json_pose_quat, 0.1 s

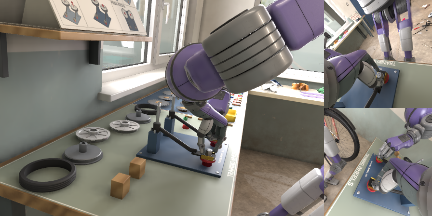R 297 -76 57, 0 0 -100, 11 99 0, 3, tips 15 34 124, 16 60 125, 7 45 63, -11 43 55. L 295 74 56, 0 0 -100, 72 70 0, 15, tips 15 -26 124, 15 -68 125, 6 -43 74, -10 -40 66. Base. Camera 231 756 349, 29 -92 -27, -94 -33 10
{"right": {"position": [0.297, -0.076, 0.057], "rotation": [0.000, -0.057, -0.998, -0.002], "gripper": 0.003, "thumb": [0.015, 0.034, 0.124], "index": [0.016, 0.060, 0.125], "middle": [0.007, 0.045, 0.063], "ring": [-0.011, 0.043, 0.055]}, "left": {"position": [0.295, 0.074, 0.056], "rotation": [0.000, 0.390, 0.921, 0.002], "gripper": 0.015, "thumb": [0.015, -0.026, 0.124], "index": [0.015, -0.068, 0.125], "middle": [0.006, -0.043, 0.074], "ring": [-0.010, -0.040, 0.066]}, "base": [0.000, 0.000, 0.000]}

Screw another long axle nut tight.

{"right": {"position": [0.298, -0.076, 0.058], "rotation": [0.000, -0.060, -0.998, -0.002], "gripper": 0.000, "thumb": [0.027, 0.069, 0.107], "index": [0.022, 0.029, 0.109], "ring": [-0.010, 0.043, 0.055]}, "left": {"position": [0.295, 0.074, 0.057], "rotation": [0.000, 0.304, 0.953, 0.003]}}
